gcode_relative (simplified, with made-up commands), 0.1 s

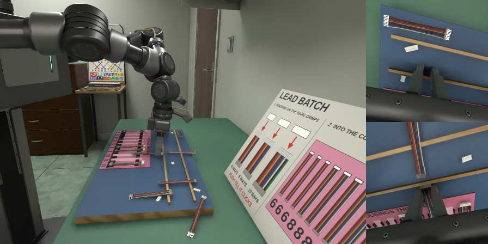R 551 21 35, -12 -4 -99, 31 -95 0, 17. L 525 203 32, 4 1 -100, 31 -95 0, 15. Camera 750 -637 339, -16 95 -28, 98 18 2

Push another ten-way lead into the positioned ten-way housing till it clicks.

T1 G91 G1 X0.0 Y0.0 Z0.0 A0.0 B0.0 C0.0 S0.1
